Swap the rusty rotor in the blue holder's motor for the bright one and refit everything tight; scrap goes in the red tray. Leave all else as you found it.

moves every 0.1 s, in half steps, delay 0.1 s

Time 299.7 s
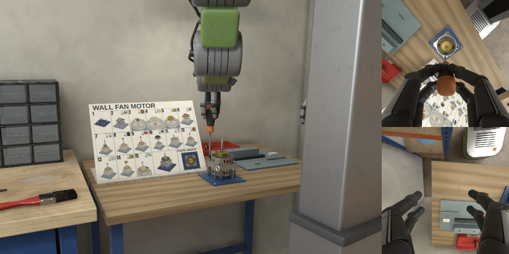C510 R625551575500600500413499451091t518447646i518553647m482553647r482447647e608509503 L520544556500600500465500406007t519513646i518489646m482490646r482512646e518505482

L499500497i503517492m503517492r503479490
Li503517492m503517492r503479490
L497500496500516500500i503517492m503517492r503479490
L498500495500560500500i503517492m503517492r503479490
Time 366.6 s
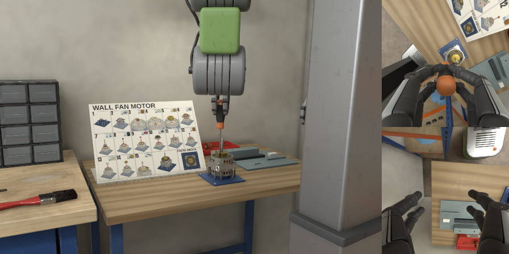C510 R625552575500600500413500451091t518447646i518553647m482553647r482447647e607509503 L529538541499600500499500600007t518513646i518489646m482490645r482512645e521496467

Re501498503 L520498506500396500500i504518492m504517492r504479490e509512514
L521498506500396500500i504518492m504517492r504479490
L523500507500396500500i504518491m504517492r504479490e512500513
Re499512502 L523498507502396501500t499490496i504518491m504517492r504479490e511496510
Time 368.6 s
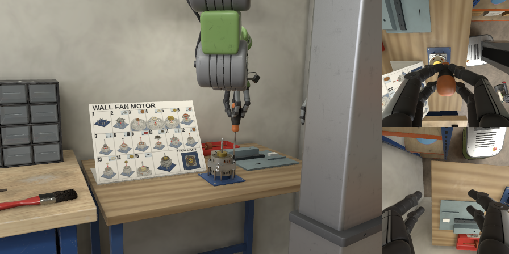C510 R625552575500600500413499451091t518447646i518553647m482553647r482447647e607508502 L542542548500600500539500408007t519512646i518489646m482490645r482512645e528504475

Li504518491m504516492r504479490
L501502498t498490495i504518491m504517492r504479490
L503506499i504518491m504516492r504479490
L503508499i504518491m505516492r504479490
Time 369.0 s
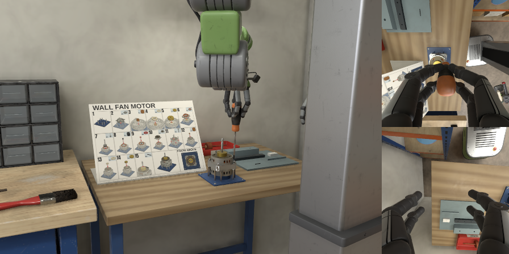C510 R625552575500600500413500451091t518447646i518553647m482553647r482447647e607508502 L543542548500600500539500408007t518512646i518489646m482490645r482512645e528504476

L501508498i504518491m504516492r504479490
L499508497i504518491m504517492r504479490
L500506496t499490496i504518492m504517493r504479491
L498508495500522500500i504518492m504517493r504479491
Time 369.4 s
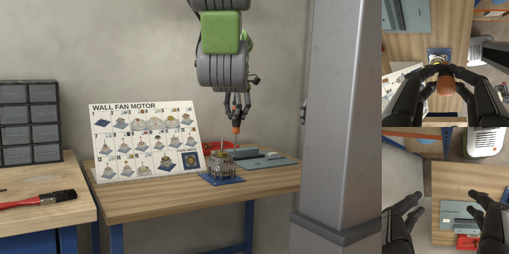C510 R625552575500600500413499451091t518447646i518553647m482553647r482447647e607508502 L543544548500600500539500408007t518513646i518489646m482490645r482512645e528505476

L498508495500554500500i504518492m504516493r504479491
L498508495500574500500i504518491m504517492r504479490
L498508495500580500500i504518491m504517492r504479490
Re500514504 L498506495498580499500i504518491m504517492r504479490e499482493
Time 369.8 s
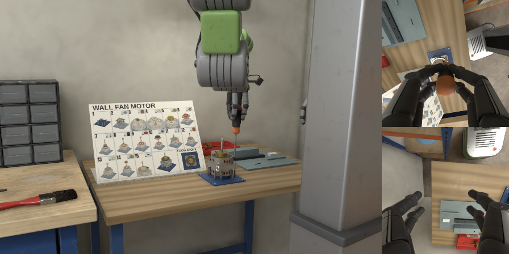C510 R625552575500600500413500451091t518447646i518553647m482553647r482447647e607508503 L543544548500600501500501400007t519512646i518489646m482490645r482512645e528504475

L498506495498580499500i504518491m504517492r504479490
L498508495500580500500i504518492m504516493r504479491
L496508494500580500500i504518492m504516493r504479491
L496506494500580500500i504518492m504517493r504479491
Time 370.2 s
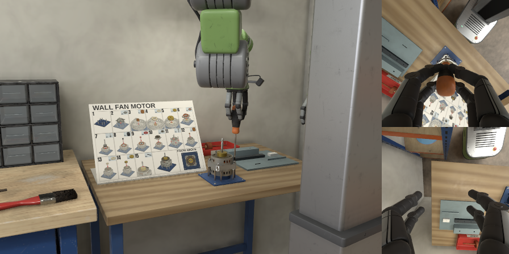C510 R625552575500600500413499451091t518447646i518553647m482553647r482447647e608510503 L543544548500600501445500417007t519512646i518490646m482490645r482512646e527500474

L496508494500580500500i504518491m504517492r504479490
L498508495500580500500i504518491m504517492r504479490
L498508495497578501500i504518491m504517492r504479490
L497508496497556501500i504517492m504517492r504479490
